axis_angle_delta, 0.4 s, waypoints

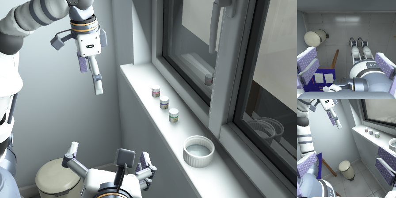R 264 -106 234, 21 95 -24, 89 -28 -36, 120. L 297 189 222, 3 0 -100, 0 -100 0, 117. Camera 192 -515 644, 29 77 -57, 93 -35 -1

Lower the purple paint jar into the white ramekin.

right position: 0.0 0.0 0.0
left position: 7.9 3.7 -4.8; rotation: 0.07 -0.99 0.12 19.6; gripper: 7.9
